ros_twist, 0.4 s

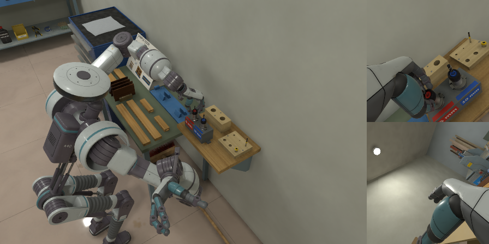R 110 -774 451, 2 -99 16, -97 2 23, 119, tips 21 -14 152, 30 130 154, 6 130 154. L 668 -178 139, 0 1 -100, -96 29 0, 26, tips 22 -35 152, 33 -81 154, 8 -80 154. Camera -142 -1095 1217, 45 57 -69, 78 -63 -1

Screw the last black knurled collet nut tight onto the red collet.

right_twist: {linear: {x: 0.000, y: 0.000, z: 0.000}, angular: {x: 0.00, y: 0.00, z: 0.00}}
right_gripper: {position: 0.119}
right_thumb: {thumb_x: 0.000, thumb_y: 0.000, thumb_z: 0.000}
right_index: {index_x: 0.000, index_y: 0.000, index_z: 0.000}
right_middle: {middle_x: 0.000, middle_y: 0.000, middle_z: 0.000}
left_twist: {linear: {x: 0.002, y: -0.002, z: -0.001}, angular: {x: 0.01, y: 0.01, z: 1.72}}
left_gripper: {position: 0.031}
left_thumb: {thumb_x: 0.000, thumb_y: 0.011, thumb_z: 0.003}
left_index: {index_x: 0.002, index_y: -0.011, index_z: 0.000}
left_middle: {middle_x: 0.001, middle_y: -0.011, middle_z: 0.001}
